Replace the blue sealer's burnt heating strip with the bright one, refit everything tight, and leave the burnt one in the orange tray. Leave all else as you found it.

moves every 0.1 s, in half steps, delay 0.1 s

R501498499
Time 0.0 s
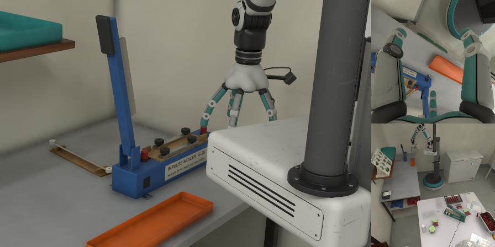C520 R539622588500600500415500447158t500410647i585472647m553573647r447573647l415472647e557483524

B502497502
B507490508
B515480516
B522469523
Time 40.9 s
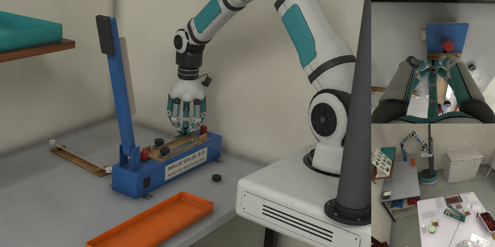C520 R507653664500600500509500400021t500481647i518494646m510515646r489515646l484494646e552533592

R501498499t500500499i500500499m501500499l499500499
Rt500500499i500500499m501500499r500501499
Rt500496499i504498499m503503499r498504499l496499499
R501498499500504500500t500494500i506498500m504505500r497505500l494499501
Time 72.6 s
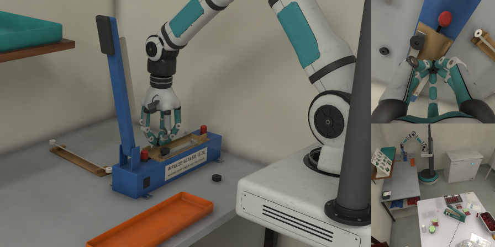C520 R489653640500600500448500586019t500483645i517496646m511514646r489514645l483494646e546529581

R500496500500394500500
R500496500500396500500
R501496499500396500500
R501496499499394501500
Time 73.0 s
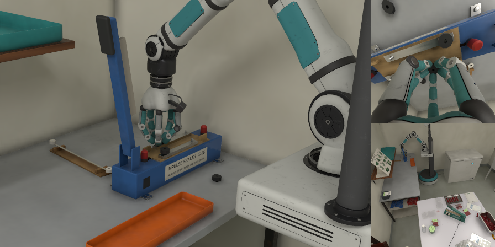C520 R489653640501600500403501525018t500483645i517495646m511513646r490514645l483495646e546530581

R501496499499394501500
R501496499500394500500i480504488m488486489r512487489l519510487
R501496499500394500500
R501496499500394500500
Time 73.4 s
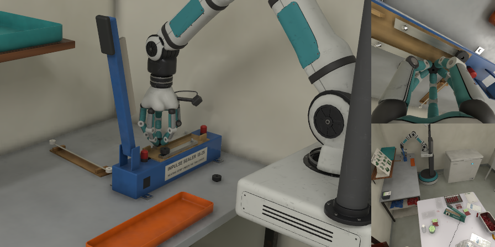C520 R489653640500600500414500449018t500483645i517495646m512513646r490514645l483495646e546529581

R501496499501394501500
R501496499501394501500m487486489l520508488
R501496499500394500500r511487490l519507488
R501496499500394500500t500506497i490502495m494493496r506494496l509504495
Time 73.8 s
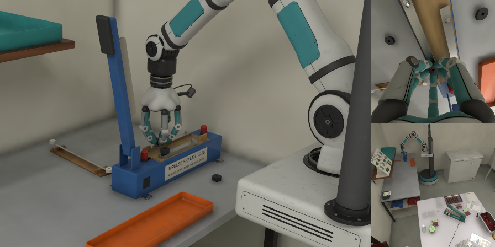C520 R489653640500600500475500403018t500483645i517495646m512513646r490514645l483496646e546529581

R501496499500394500500t500499500i499500500m500499500r501500500l500501500
R501496499500412500500i501500500m500501500r500501500l499500500
R501498499500452500500
R501498499500484500500t500500499i500500499m500500499r500500499l499500499
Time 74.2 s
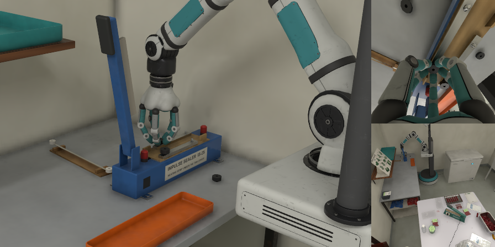C520 R489653640501600500546500411022t500481646i519494647m513515647r490515646l482495647e546529581

Rt500499499i500499499m501501499r499501499l498500499
Rt500495500i504497499m503504499r497504500l495499500
R501498501501508501500t500493501i505497500m503505500r496505501l494498501
R503498500501544501500t500495501i505497500
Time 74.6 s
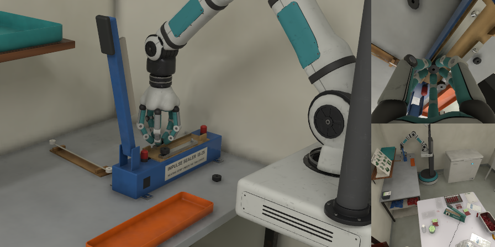C520 R489653639501600500553500415025t500479645i521494646m514516646r489517645l480494646e546529581

R503498500499582501500i503499501m500503501l498498500
R503498500499602501500l499499500
R503500500500606500500r499501500
R503500500500606500500i499500500
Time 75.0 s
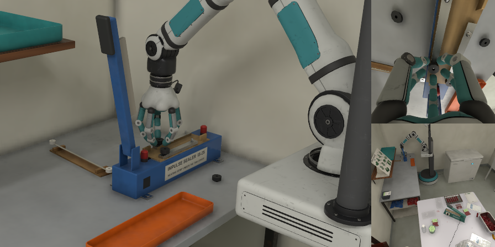C520 R489653640500600500505500400035t500474646i525492647m515521646r486520646l476492647e546529581

R501498501500606500500
R501498501500606500500
R501498499500604500500
R501498499500604500500
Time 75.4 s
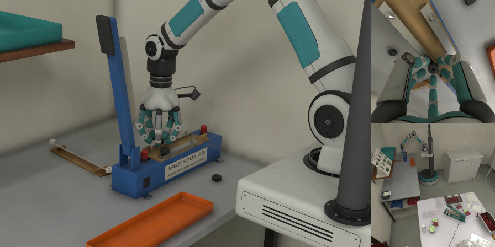C520 R489653640500600500433500426035t500474646i525492647m515521647r485521646l475492647e546529581

R503498500499606501500
R503498500499606501500
R503498500500606500500
R503498500500606500500
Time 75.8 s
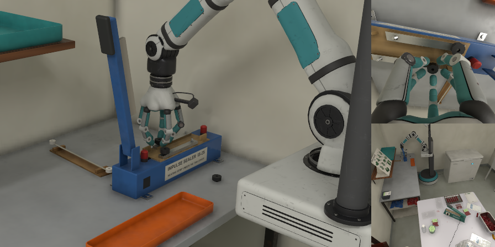C520 R489653640500600500400500494036t500474646i525492647m515521647r485521646l475492647e546529581

R503498500500606500500
R503498500500604500500
R501498499500604500500
R501498499500606500500
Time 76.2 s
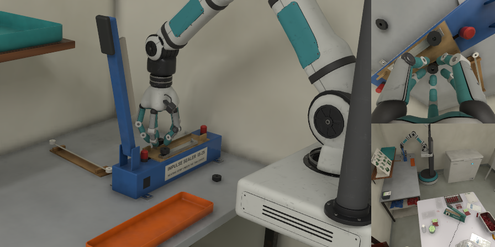C520 R489653640500600500425500566036t500474646i525492647m515521647r485521646l475492647e546529581

R503498500500606500500
R503498500501606501500
R503498500501606501500
R503498500499604501500t500502500i497501500m499498500r501498500l503501500
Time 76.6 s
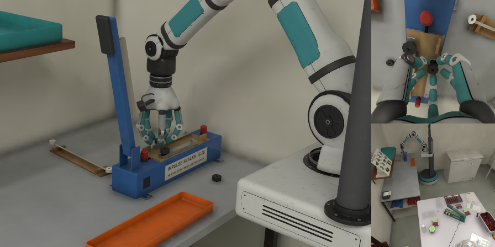C520 R489653640500600500494500600036t500474646i525492647m515521647r485521646l475492647e546529581

R501498501499604501500t500505500i494502500m496495500r503495500l506502500
R503498500500606500500t500508500i494502500m495492500r505493500l505501500
R501498499500606500500t500504500i495502500m497496500r503496500l505501500
R501498499500602500500t500504500i495502500m497495500r503496500l505502500
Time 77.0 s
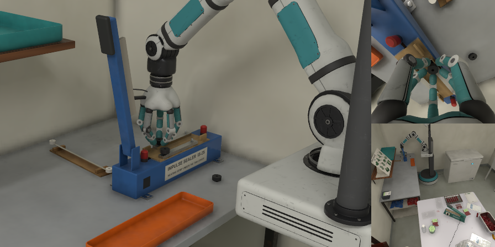C520 R489653640500600500566500575027t500479646i520493647m512517647r487518647l479494647e546529581

R503498500500544500500t500501500i498501499m498498499r501498499l502501499
R503500500501460501500t500504498i493503496m494493496r505493496l508502496
R503500500501410501500t500509495i486505491m489487490r509487491l515505491
R501498499500396500500t500513492i480506487m487482486r513483487l520508487
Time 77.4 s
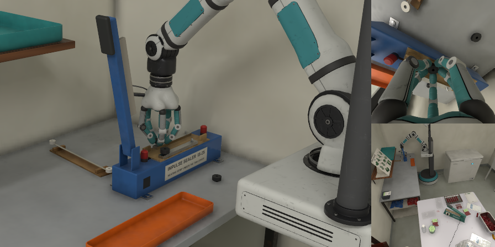C520 R489653640500600500584500555021t500482646i518494647m511515647r488516647l482493647e546529581

R501498499500394500500i481505488m487483487
R501496499500394500500r512485489
R503496500500394500500i482504489l518509488
R501496501500394500500
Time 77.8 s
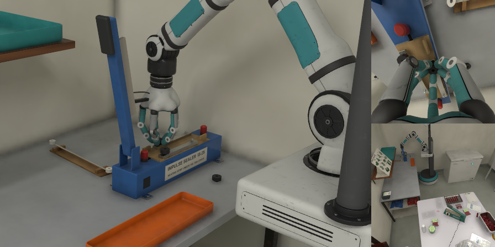C520 R489653639500600500522500598019t500483645i516495645m511513646r489515646l483493646e546529581

R501496501500394500500
R500496500500394500500
R500496500500394500500
R500496500500394500500
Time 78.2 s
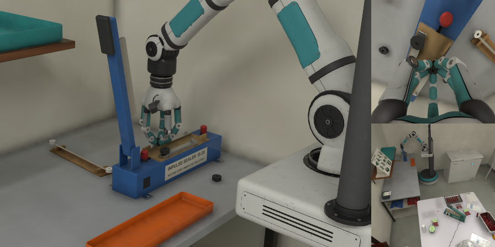C520 R489653639500600500447500585018t500483645i516495645m511513646r489515646l483494646e546529581

R500496500500394500500
R500496500500394500500
R500496500500394500500
R500496500500396500500i482504489m487485488r513486489l517510488
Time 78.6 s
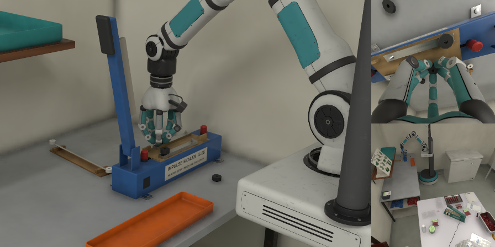C520 R489653640500600500403500522018t500483645i516495645m511513646r489514646l483494646e546529581

R500496500500396500500
R500496500500394500500
R500496500500394500500
R499496499500394500500
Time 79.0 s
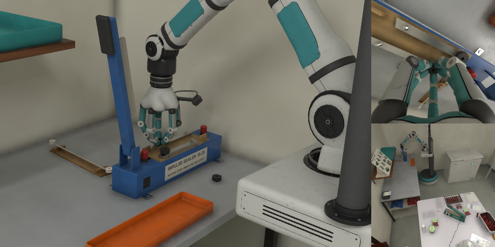C520 R489653640501600500415501448018t500483645i516494646m512513646r490515646l483494646e546530581

R500496497501394501500m485486488r511485489l517509489
R501496499500394503500
R501496499500394500500t500511494i483504491m487487490r509486491l515508491
R500496497500394500500t500505497i492502496m494494496r505494496l507504496
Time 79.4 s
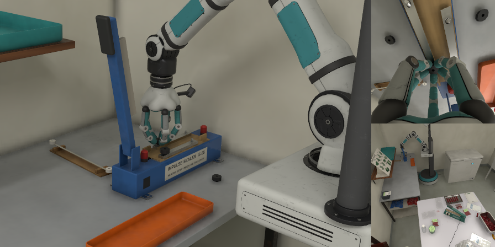C520 R489653640500600500477500403018t500483645i516494646m512512646r491515645l483495646e546529581

R500496497500394500500t500499500i500499500m501500500r501500500l501500500
R501496499500414500500r500501500l499500500
R501496499500454500500i500500499m500500499
Rt500500499i500500499m500500499r499501499l499500499
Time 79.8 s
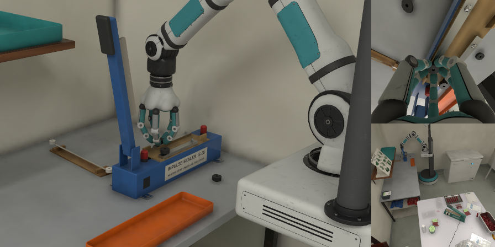C520 R489653640500600500547500412022t500481646i519493646m514514647r490516646l482494646e546529581

Rt500498499i501500499m500501499r499501499l498500499
Rt500495500i504498500m502505500r497504500l495499500
R503498500500510500500t500494501i505498500m502507500r496504501
R503500500500548500500l496499501
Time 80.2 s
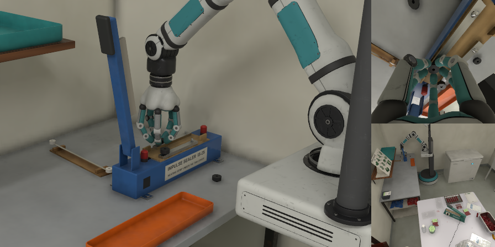C520 R489652640500600500553500415026t500479645i521493646m515515646r489517645l480494645e546529581

R503500500500586500500i502500501m500503501r497502501
R503498500500602500500t500499501l498499501
R503498500500606500500m499500500
R501498499501606501500
